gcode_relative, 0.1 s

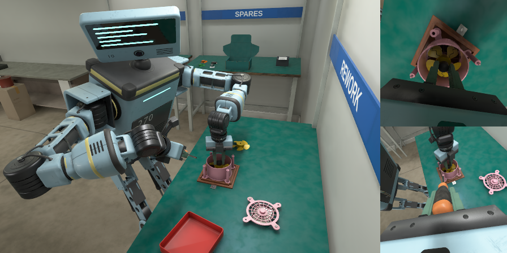R 393 -173 258, -6 74 -67, 100 9 0, 30. L 410 67 72, 0 0 -100, 83 56 0, 24. Base. Camera 853 -707 751, -53 69 -49, 81 58 -6

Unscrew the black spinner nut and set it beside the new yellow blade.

T1 G91 G1 X0.0 Y0.0 Z0.0 A0.0 B0.0 C0.0 S0.0
T2 G91 G1 X0.0 Y0.0 Z0.0 A0.0 B0.0 C0.0 S0.0
